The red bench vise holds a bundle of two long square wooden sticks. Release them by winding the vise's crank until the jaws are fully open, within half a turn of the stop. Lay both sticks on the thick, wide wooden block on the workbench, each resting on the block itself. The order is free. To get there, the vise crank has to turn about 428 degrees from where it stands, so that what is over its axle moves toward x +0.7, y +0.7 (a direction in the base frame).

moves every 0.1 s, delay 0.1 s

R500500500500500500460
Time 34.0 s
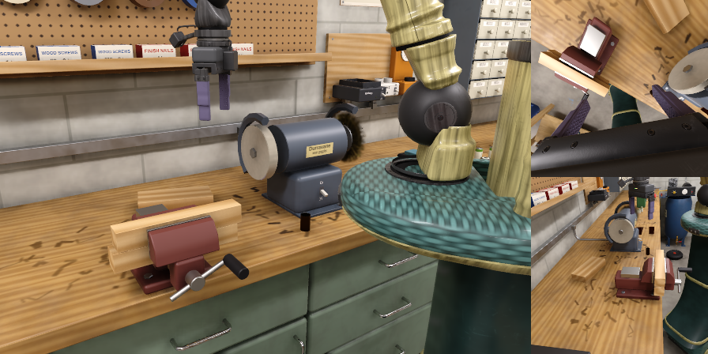C519 R475539463500600500522500598110e536441435

R501502497500501501460
R502504492501503501460
R504509485502506503469
R506515477503509504500
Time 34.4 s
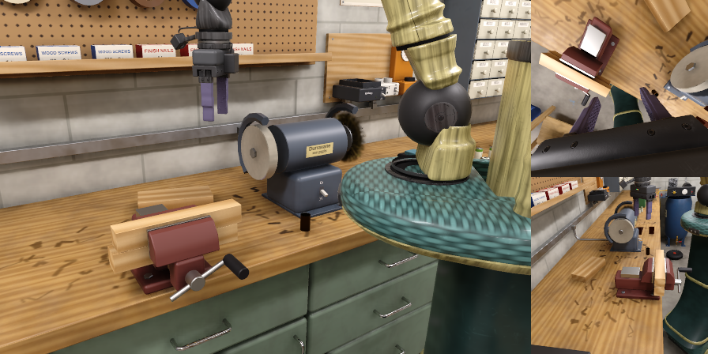C519 R476540461499600501525499597060e537440435

R508521469504512506500
R510526463505514507500
R511529460505515508500
R511530460505515508500
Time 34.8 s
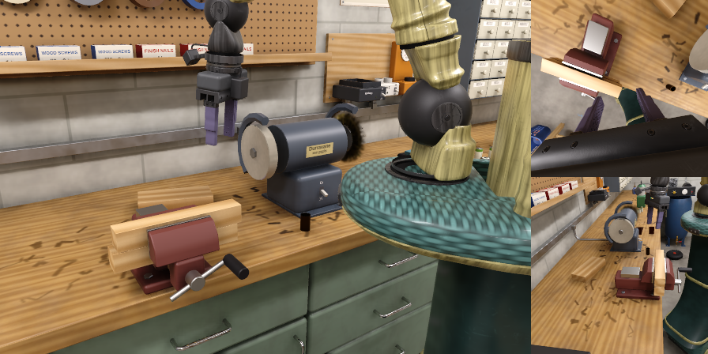C519 R479551448491599509542496591058e540439429

R510529463505514507500
R509527467504513506500
R508525470504512506500
R508525471504512505500
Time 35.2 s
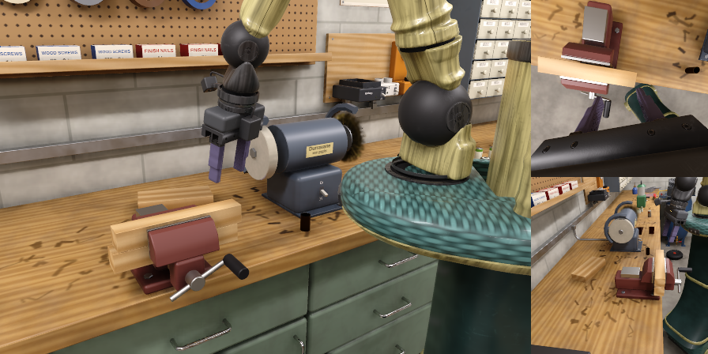C519 R483563432483597518560495580058e537441417

R508526470504512505500
R508529469504512506500e490523441
R510532467504513507500
R510532468504513507500
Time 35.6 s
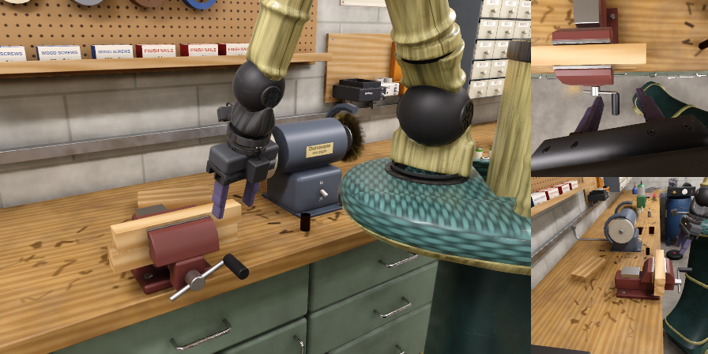C519 R486575419479594528573496568058e532448394

R509529471504512506500
R507523478503509504500
R504515486502506503500
R502509492501503502500
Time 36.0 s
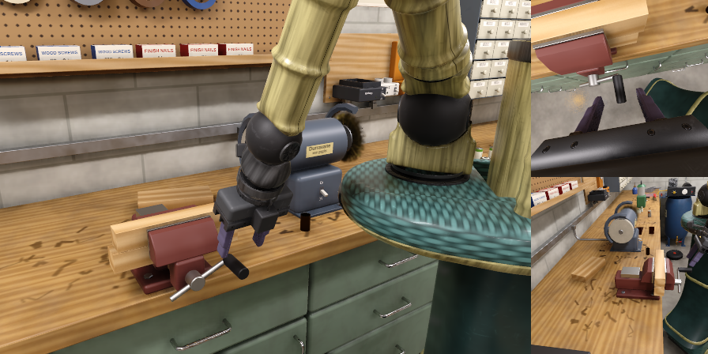C519 R490586408477590536583499555058e533463369

R502504496
R501501498
hold
hold
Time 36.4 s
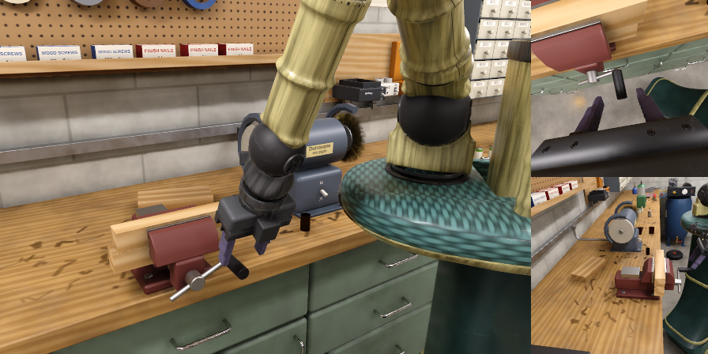C519 R490588406476590537584500554058e534466364

R498510504
R496520507
R494528510
R494531511500501500500
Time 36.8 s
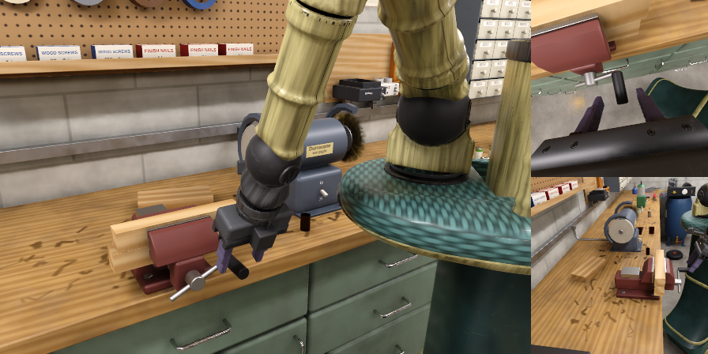C519 R488594408476590537584500554058e530470363

R497525510
R498516506
R498508502
hold
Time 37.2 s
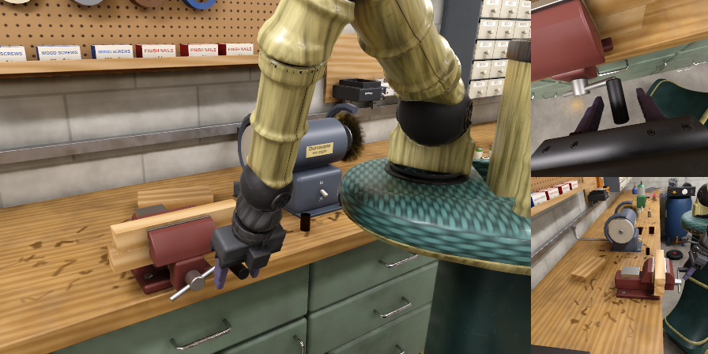C519 R487604412477590537585500553058e520480361

hold
R500499500500500500460
R499499501500500500460
R499499501500500500460
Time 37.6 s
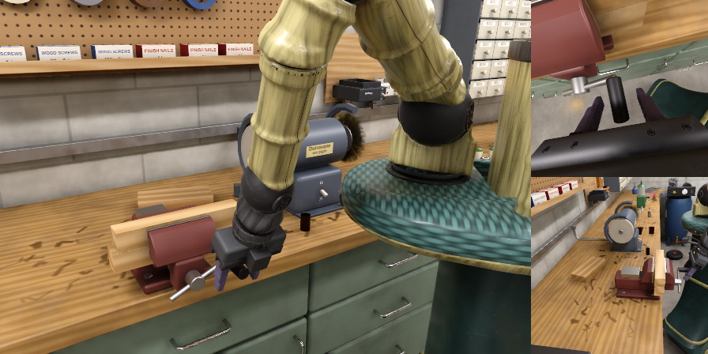C519 R487604412477590537584500554048e520481361

R500499501500500500480
hold
hold
R499500500500500500495
hold
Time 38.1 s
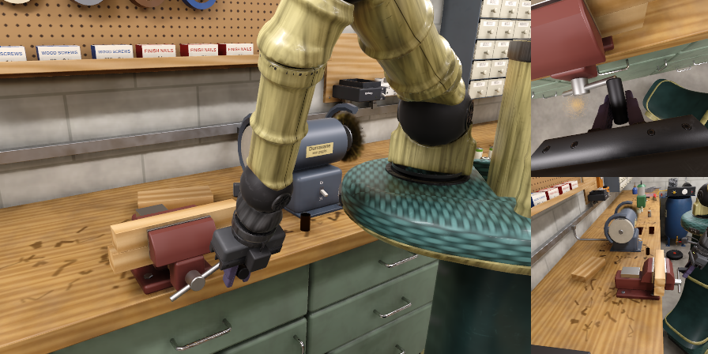C519 R487604412477590537584500554022e520481361

hold
R498496499
R495491497
R489483494
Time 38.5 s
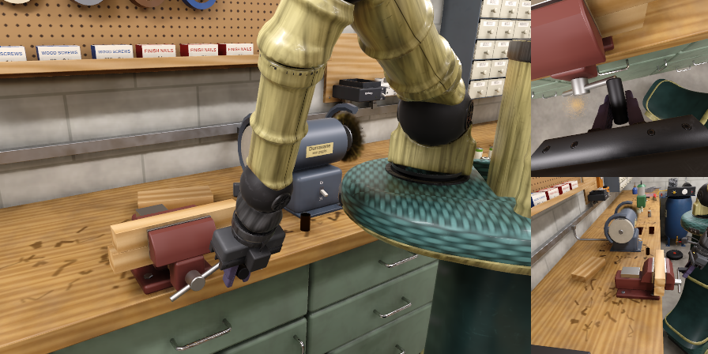C519 R487603412477590537584499554022e520481361

R484477490
R480476488
R478479487
R477486486499500502505
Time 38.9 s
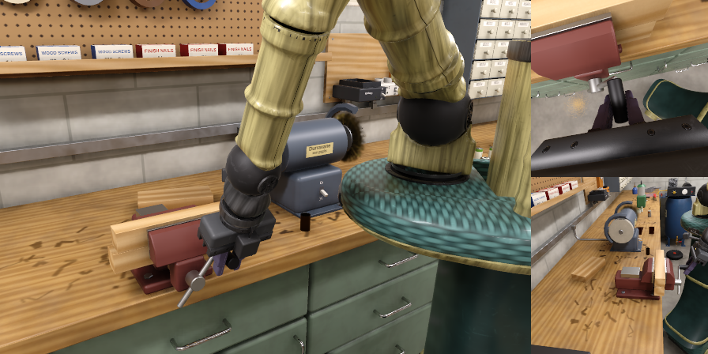C519 R482595409478590538584498554022e524473365

R476495485499500501504
R473505483
R469515480
R469523481
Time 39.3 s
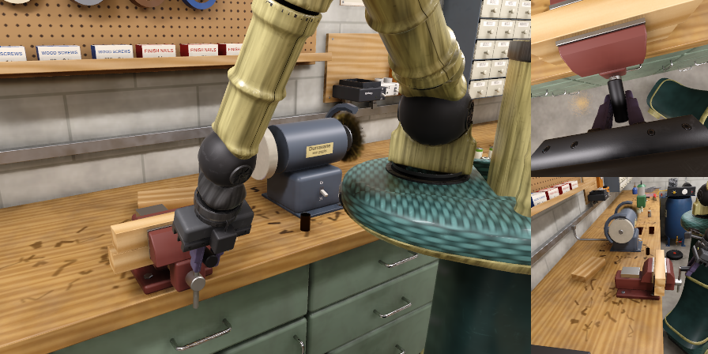C519 R473591403477590537584499554022e523471367

R472526483
R478525485
R481523486
R486520490
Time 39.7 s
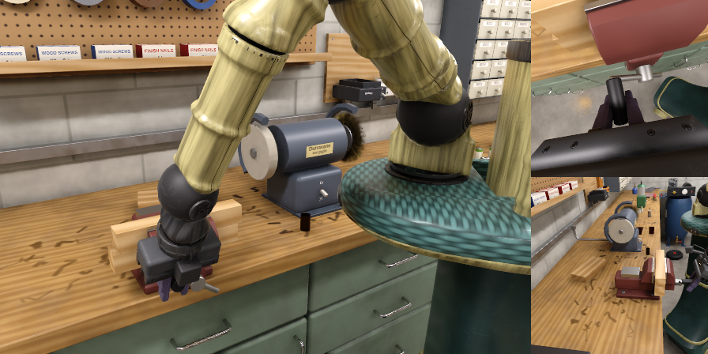C519 R462601396477590537584499554021e516482363

R489518493
R495520496
R500523500
R506527504
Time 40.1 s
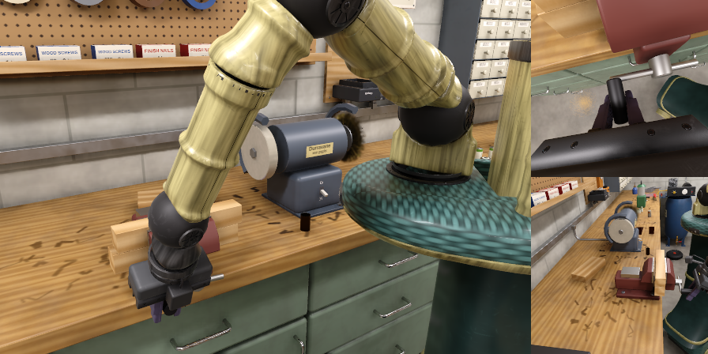C519 R460609394477590537584499554021e512490361

R512531509
R518533512
R522530514
R523524514500501500500
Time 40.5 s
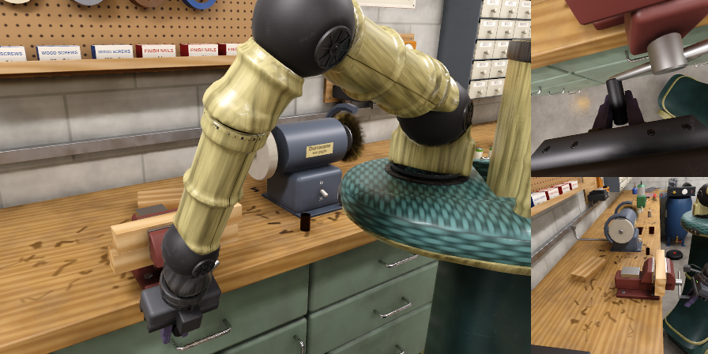C519 R463621396477590537584500554021e510499358

R522517514
R523507514
R526498516
R530488518
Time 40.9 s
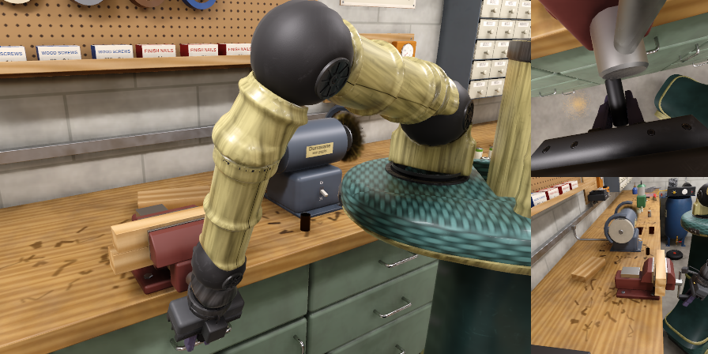C519 R471628401477590537584499554021e510505356

R532478520
R529473518e512478499
R525472516
R521474513
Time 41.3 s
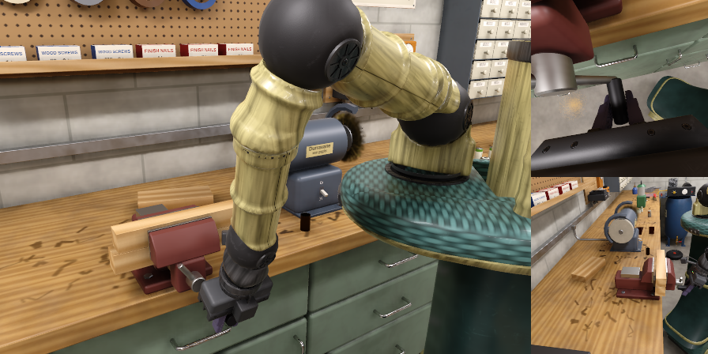C519 R483623409477590537584499554022e512500356

R517478510
R511480507
R507479504
R501476500
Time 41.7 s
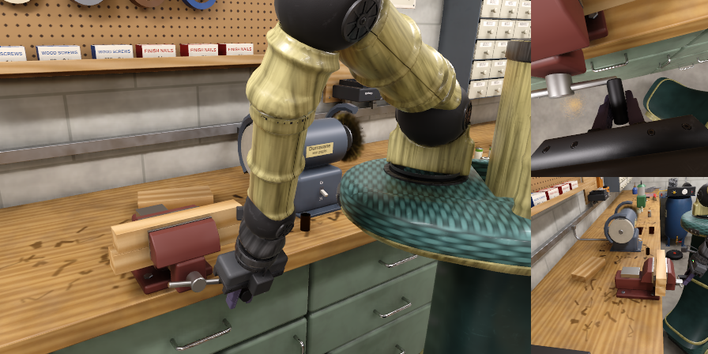C519 R488613412477590537584500554022e516491357

R494472496
R488469492500500501500
R482468489
R478470486
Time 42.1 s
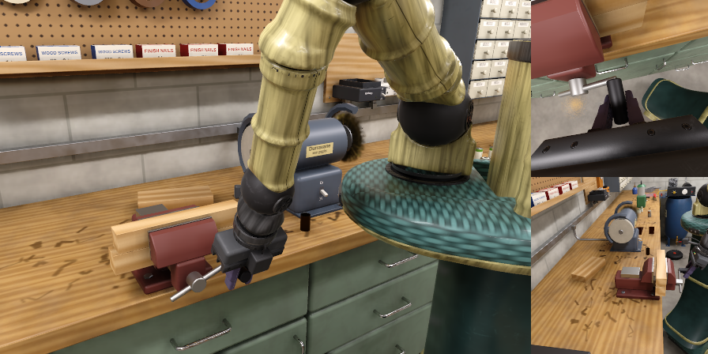C519 R487603411478590537584499554022e521480361

R478474486
R481481487
R487489491500500501536
R494494496
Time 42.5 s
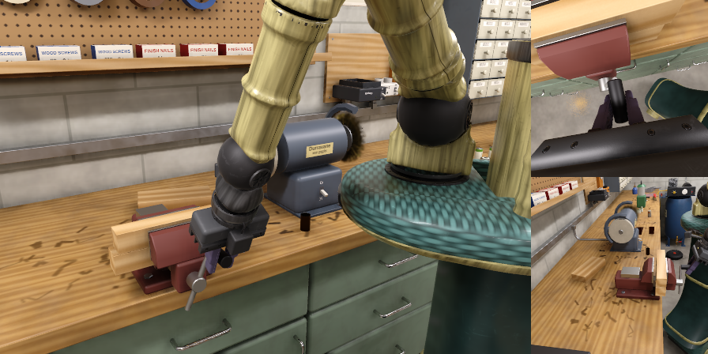C519 R480592406477590537584500554021e526471366

R498497498
hold
hold
hold
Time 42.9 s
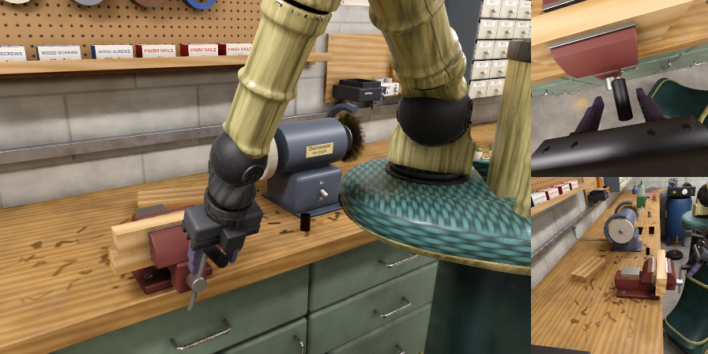C519 R478591405477590537584500554058e526470366

R501497498499502501500
R503492496498504501500
R504486494498507500500
R505482493497511500500
R502478493496514501500
